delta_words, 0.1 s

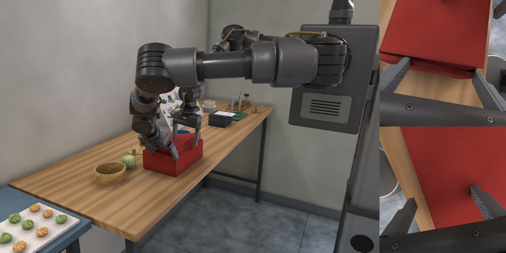R -13 436 1152, -9 100 4, -88 -10 46, 90. L -97 454 1053, 28 81 52, 88 0 -47, 104. Base. Camera 549, 0 31 95, 100 -2 0

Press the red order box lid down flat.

R right 5 down 7 near 2 tipnear 2 tipright 4 open 9 L right 1 down 17 near 1 tipnear 1 tipleft 1 close 1 B500500500
